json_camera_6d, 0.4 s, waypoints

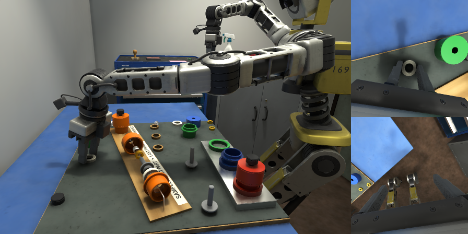R 166 -267 1073, -3 93 35, 31 -33 89, 110. L -239 103 616, -26 87 41, 30 -33 89, 35. Base. Camera 1170, 3 -93 -35
{"right": {"position": [0.166, -0.267, 1.073], "rotation": [-0.952, -0.135, 0.276, 0.305, -0.328, 0.894], "gripper": 0.110}, "left": {"position": [-0.239, 0.103, 0.616], "rotation": [-0.917, -0.355, 0.181, 0.303, -0.330, 0.894], "gripper": 0.035}, "base": [0.000, 0.000, 0.000]}

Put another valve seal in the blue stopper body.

{"right": {"position": [0.166, -0.268, 1.073], "rotation": [-0.952, -0.135, 0.276, 0.305, -0.328, 0.894], "gripper": 0.110}, "left": {"position": [-0.236, 0.097, 0.613], "rotation": [-0.917, -0.357, 0.178, 0.301, -0.327, 0.896], "gripper": 0.030}, "base": [0.000, 0.000, 0.000]}
